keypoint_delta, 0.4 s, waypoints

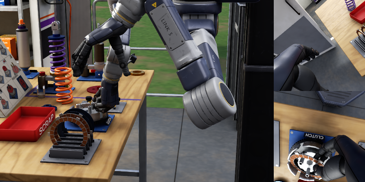R -149 512 1562, -69 48 54, 41 87 -26, 7, tips 14 36 124, 23 58 125, 5 57 126, -10 43 56, -22 42 51. L -86 275 1088, 0 100 0, 99 0 -15, 96, tips 15 12 123, 21 -106 124, 4 -106 125, -13 -107 122, -28 -104 102. Base. Camera 603, 0 29 96, 100 1 0

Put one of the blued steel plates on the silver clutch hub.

R526510479502504499499496501t500500500i500500500m500501500r500499502l501499501 L500500500500500500500500500 B500500500
